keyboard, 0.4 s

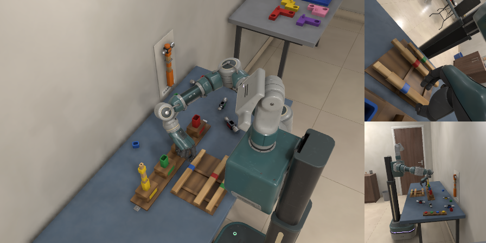R -41 1189 871, -12 98 -18, 85 1 -53, 37, tips 14 21 124, 24 72 126, 7 73 125, -10 40 66, -21 39 59. Base. Camera 1304, -3 74 67, 100 4 0

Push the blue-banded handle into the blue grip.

> d27 f32 w8 k1 e1 j1
